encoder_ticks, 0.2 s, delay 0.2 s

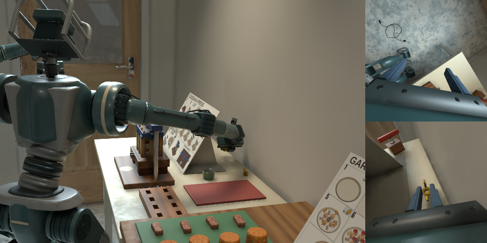R joints 66 60 -85 47 -30 36 -76, 636 -511 50, 76 31 -57, 40 -92 2, 20. L joints 120 52 -97 98 -69 104 -65, 440 263 306, 0 0 -100, 93 -37 0, 98. Torso joints 302. Base. Camera -1204 -772 658, 94 24 -26, 25 -97 3
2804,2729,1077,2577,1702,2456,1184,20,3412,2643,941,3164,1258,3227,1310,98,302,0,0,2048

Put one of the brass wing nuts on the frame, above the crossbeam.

2905,2856,1039,2730,1608,2475,1310,12,3412,2643,941,3164,1258,3227,1310,98,302,0,0,2048
